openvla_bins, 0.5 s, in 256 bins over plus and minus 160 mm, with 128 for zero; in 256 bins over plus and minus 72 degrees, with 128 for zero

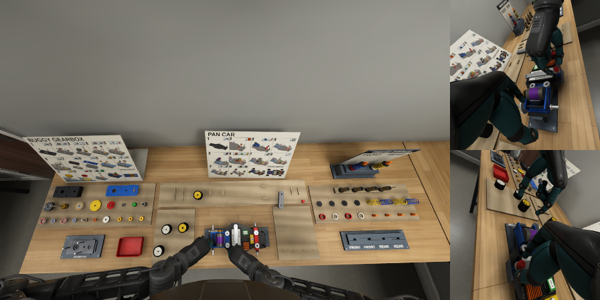R 53 453 699, 1 35 94, -83 -53 20, 14, tips 15 27 124, 15 67 125, 7 44 72, -10 40 64. L -93 407 674, 0 36 93, -82 54 -21, 37, tips 15 -11 124, 15 -83 125, 6 -44 74, -10 -40 66. Base. Head 0 69. Camera 887, 0 -36 -93

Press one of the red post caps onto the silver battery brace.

119 119 120 127 128 128 35 128 128 128 128 128 128 128 127 130 128 128 128 128 128 128 128 128 128 97 128 128 128 128 128 128 128 128 128 128 128 128 128 128 128 128 128
